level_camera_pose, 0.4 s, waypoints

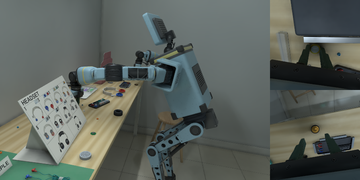R 72 490 2024, -1 100 0, -12 -1 -99, 56. L -342 570 1309, 0 100 -1, 38 0 93, 28. Base. Camera 586, 3 30 95, 99 -10 0
R518622756499600500488499401056 L415643577500600499538500593028 B500500500

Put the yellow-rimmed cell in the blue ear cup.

L418628582500600499545500590026
